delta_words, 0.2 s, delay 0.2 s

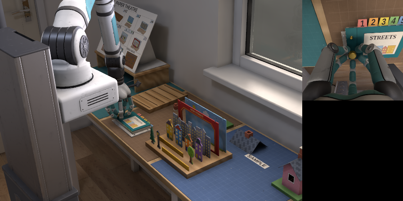R -181 892 1662, 0 100 0, -42 0 -91, 32, tips 0 -24 146, 23 -7 147, 14 19 146, -14 20 146, -23 -7 147. Base. Camera 929, -2 45 89, 100 5 0

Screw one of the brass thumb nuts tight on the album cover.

R right 0 tipaway 0 close 13t500505500i493502499m497495500r504494499l507502499
